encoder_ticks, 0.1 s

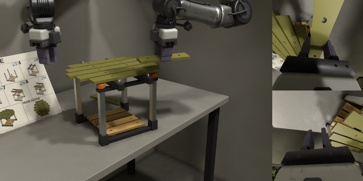R joints 58 8 -86 69 60 -78 -45, 531 11 1060, 1 0 -100, -95 -30 -1, 24. L joints -24 22 -5 132 25 -104 -8, 227 260 1054, -5 -10 -99, 47 88 -11, 41. Torso joints 652. Base. Camera 1087 901 1317, -70 -63 -35, -66 75 -1
2709,2142,1072,2833,2732,1159,1540,24,1774,2297,1988,3545,2330,862,1958,41,652,0,0,2048

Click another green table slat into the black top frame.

2709,2142,1072,2832,2732,1159,1539,24,1890,2240,1963,3471,2307,816,2024,32,652,0,0,2048
